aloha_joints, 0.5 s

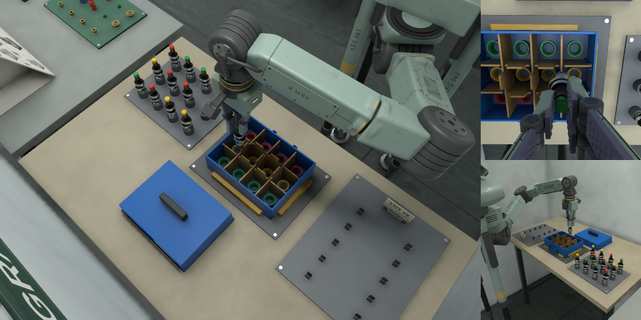R joints -30 110 68 106 64 104 -76, 603 -202 187, 0 0 -100, -13 -99 0, 11. Torso joints 583. Base. Camera 973 79 890, -38 -29 -88, -57 82 -2
[-0.523, 1.920, 1.189, 1.855, 1.117, 1.811, -1.326, 0.09, 0.583, 0.000, 0.000, 0.000]

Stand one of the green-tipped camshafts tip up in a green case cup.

[-0.772, 1.886, 1.189, 1.852, 1.151, 1.831, -1.067, 0.00, 0.582, 0.000, 0.000, 0.000]
